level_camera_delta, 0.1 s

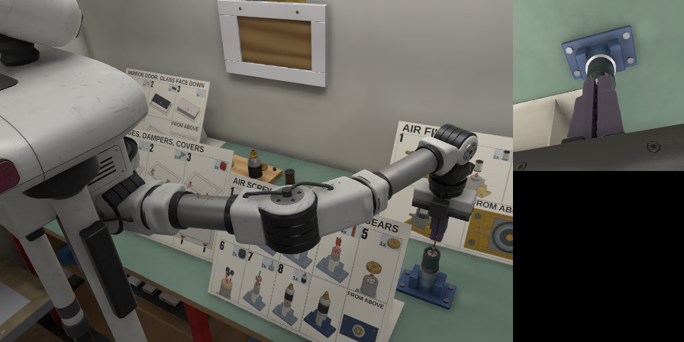R 334 658 707, 0 100 0, 83 0 -56, 2. Base. Camera 1638, -5 55 84, 100 9 0

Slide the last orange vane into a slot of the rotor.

R500503500500500500498 B500500500
